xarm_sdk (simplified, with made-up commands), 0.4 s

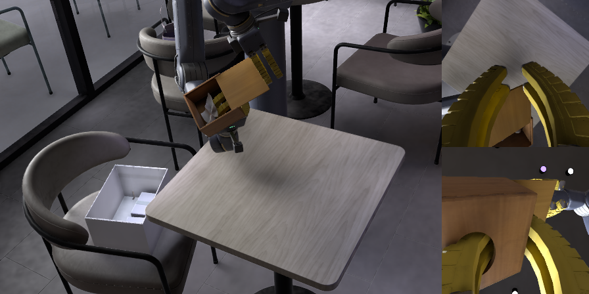R 595 46 310, 35 29 89, -63 78 -1, 2. L 592 148 375, -17 36 -92, 90 44 0, 19. Camera 1761 401 1096, -74 -26 -62, -25 96 -10
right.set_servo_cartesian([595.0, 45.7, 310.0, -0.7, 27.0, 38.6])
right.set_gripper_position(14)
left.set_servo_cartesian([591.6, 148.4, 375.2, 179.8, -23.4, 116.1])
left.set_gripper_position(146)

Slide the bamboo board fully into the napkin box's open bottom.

right.set_servo_cartesian([592.8, 50.8, 314.7, -1.5, 26.9, 38.6])
right.set_gripper_position(0)
left.set_servo_cartesian([602.4, 129.8, 368.8, 180.1, -24.7, 115.1])
left.set_gripper_position(139)
